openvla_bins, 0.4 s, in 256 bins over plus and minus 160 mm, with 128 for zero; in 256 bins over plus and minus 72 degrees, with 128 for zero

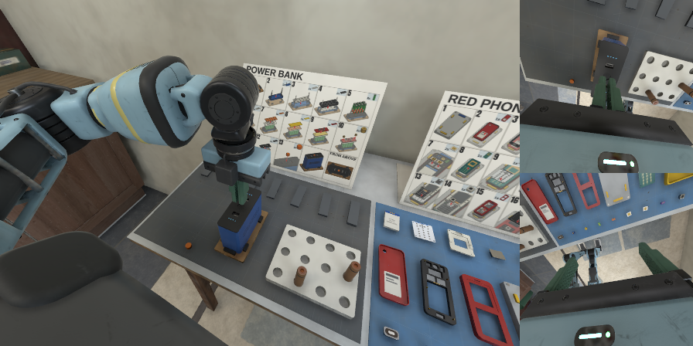R 390 185 150, 0 73 68, 88 32 -34, 110. L -42 48 436, -1 73 68, 91 28 -29, 5. Base. Head 28 43. Camera 466, 0 -73 -68

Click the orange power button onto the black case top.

128 128 128 128 128 128 255 120 129 125 128 128 128 55 128 128 128 128 128
